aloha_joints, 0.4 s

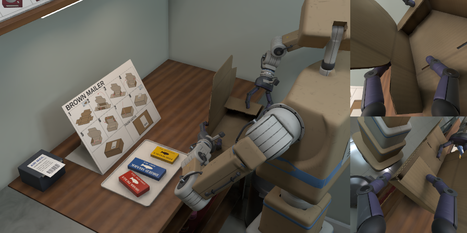R joints 93 50 -128 80 -39 50 69, 362 -283 65, -20 67 -71, 55 68 48, 79, tips 0 -48 146, 0 47 146. L joints 33 25 -70 85 -8 3 81, 421 -40 47, 40 -88 -26, -71 -11 -70, 67, tips 0 48 147, 0 -36 147. Torso joints 556. Base. Camera -327 1030 1058, 54 -61 -58, -75 -67 0
[0.583, 0.428, -1.230, 1.492, -0.148, 0.049, 1.421, 0.53, 0.000, 0.048, 0.147, 0.000, -0.036, 0.147, 1.623, 0.879, -2.230, 1.392, -0.672, 0.870, 1.211, 0.63, 0.000, -0.048, 0.146, 0.000, 0.047, 0.146, 0.556, 0.000, 0.000, 0.000]

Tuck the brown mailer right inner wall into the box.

[0.571, 0.418, -1.243, 1.464, -0.125, 0.052, 1.376, 0.70, 0.000, 0.070, 0.144, 0.000, -0.034, 0.146, 1.623, 0.839, -2.157, 1.387, -0.764, 0.756, 1.160, 0.59, 0.000, -0.048, 0.146, 0.000, 0.043, 0.146, 0.556, 0.000, 0.000, 0.000]
